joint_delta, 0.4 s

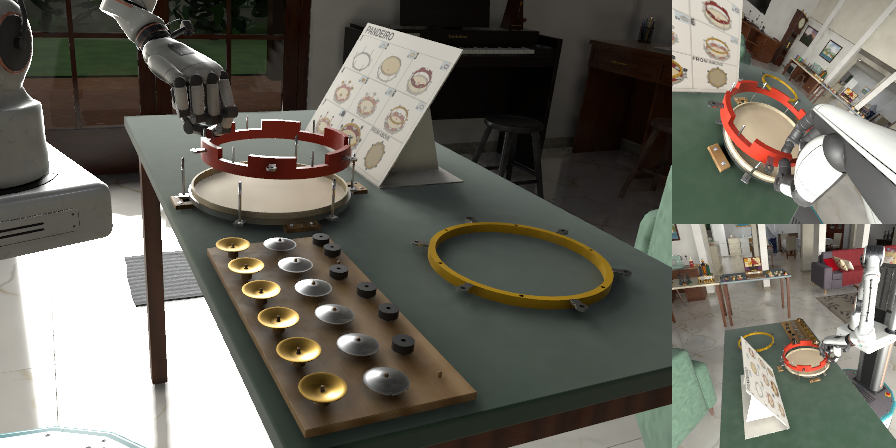R joints -41 22 121 -70 86 124, 468 120 87, 9 -20 -98, 19 -96 21, 0, tips 22 53 154, 26 81 157, 9 64 89, -14 61 79, -31 60 72. Torso joints 489. Base. Camera -146 -936 426, 61 69 -38, 76 -64 6

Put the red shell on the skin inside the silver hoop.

R500524503497490526501t505516492i503484490r500500500l501500500 B500500500
